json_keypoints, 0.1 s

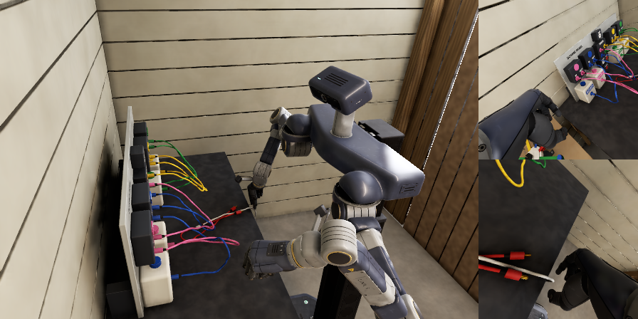R 201 -347 21, 0 23 -97, -2 -97 -23, 19, tips 15 23 124, 16 70 125, 6 44 74, -10 40 66, -22 39 60. L 406 342 386, 12 -25 -96, -88 43 -22, 12, tips 15 -28 124, 16 -66 125, 6 -44 75, -10 -40 66, -21 -39 59. Base. Camera 598 864 1014, -22 -83 -51, -97 24 2
{"right": {"points": [201.3, -375.2, 137.8, 201.4, -328.0, 25.7, 200.6, -366.3, 16.5], "thumb": [15.0, 22.6, 124.1], "index": [15.5, 70.5, 125.2], "middle": [5.7, 43.6, 74.0], "ring": [-9.9, 40.2, 66.4], "little": [-21.6, 38.8, 59.9]}, "left": {"points": [391.9, 372.2, 501.6, 391.6, 349.0, 382.8, 420.0, 335.1, 389.8], "thumb": [14.5, -27.6, 124.2], "index": [15.5, -66.1, 125.3], "middle": [6.4, -43.9, 74.8], "ring": [-9.9, -39.9, 66.1], "little": [-21.3, -39.3, 59.4]}, "base": [0.0, 0.0, 0.000]}

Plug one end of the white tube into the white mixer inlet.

{"right": {"points": [201.8, -376.0, 124.0, 202.0, -331.2, 11.4, 201.4, -365.0, 3.3], "thumb": [15.0, 25.4, 124.1], "index": [15.5, 67.1, 125.1], "middle": [5.6, 43.8, 74.3], "ring": [-9.9, 41.0, 65.9], "little": [-21.5, 38.9, 60.0]}, "left": {"points": [392.6, 372.0, 501.4, 392.3, 348.8, 382.6, 420.6, 334.9, 389.6], "thumb": [14.7, -28.0, 124.2], "index": [15.4, -66.1, 125.3], "middle": [6.3, -43.9, 74.7], "ring": [-10.0, -39.9, 65.5], "little": [-20.7, -39.3, 58.6]}}
